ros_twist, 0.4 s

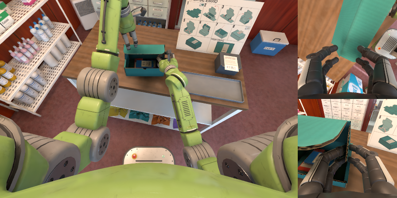R 633 -85 113, 93 13 -34, 17 -98 9, 0, tips 19 -4 145, 18 10 146, -18 6 145, -18 -8 147. L 614 92 231, 20 -2 -98, -92 -35 -18, 47, tips 19 32 147, 18 -32 147, -18 -31 147, -18 32 146. Base. Head 0 63. Camera 95 0 637, 45 0 -89, 0 -100 0

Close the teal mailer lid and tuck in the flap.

right_twist: {linear: {x: 0.000, y: -0.001, z: 0.000}, angular: {x: 0.00, y: 0.00, z: 0.00}}
right_gripper: {position: 0.000}
right_thumb: {thumb_x: 0.002, thumb_y: -0.002, thumb_z: 0.001}
right_index: {index_x: 0.000, index_y: 0.000, index_z: 0.000}
right_middle: {middle_x: 0.000, middle_y: 0.002, middle_z: 0.002}
right_ring: {ring_x: 0.000, ring_y: 0.000, ring_z: 0.000}
left_twist: {linear: {x: 0.009, y: -0.127, z: 0.001}, angular: {x: 0.16, y: 0.19, z: -0.66}}
left_gripper: {position: 0.047}
left_thumb: {thumb_x: 0.000, thumb_y: 0.000, thumb_z: 0.000}
left_index: {index_x: 0.000, index_y: 0.000, index_z: 0.000}
left_middle: {middle_x: 0.000, middle_y: 0.000, middle_z: 0.000}
left_ring: {ring_x: 0.000, ring_y: 0.000, ring_z: 0.000}
cmd_vel: {linear: {x: 0.000, y: 0.000}, angular: {z: 0.000}}
head: {pan: 0.00, tilt: 0.00}
